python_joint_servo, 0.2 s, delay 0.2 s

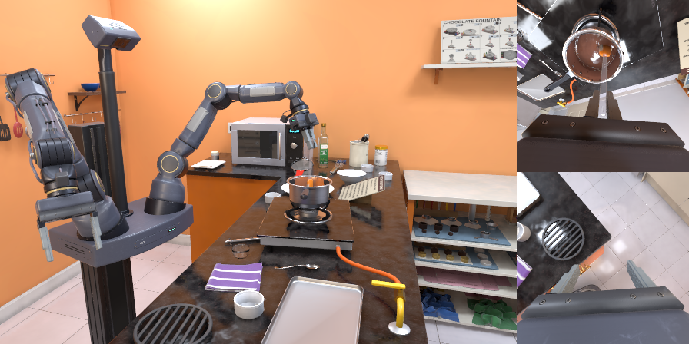R joints 33 -1 5 109 -20 38 0, 408 -444 1071, 40 -15 -91, -34 -94 0, 88. L joints 32 23 21 60 -13 71 146, 569 431 1184, 43 -12 -90, 27 96 0, 12. Torso joints 546. Base. Camera 1171 -870 1430, -53 81 -24, 84 54 -1
right.servo_j([0.582, -0.009, 0.091, 1.908, -0.347, 0.659, -0.005])
right.gripper.move(0.088)
left.servo_j([0.552, 0.398, 0.359, 1.047, -0.230, 1.238, 2.556])
left.gripper.move(0.012)
torso.move(0.546)
base.move(0.000, 0.000, 0.000)

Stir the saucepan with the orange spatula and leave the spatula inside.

right.servo_j([0.581, -0.006, 0.093, 1.906, -0.351, 0.660, 0.000])
left.servo_j([0.484, 0.354, 0.351, 1.146, -0.253, 1.198, 2.643])
left.gripper.move(0.000)
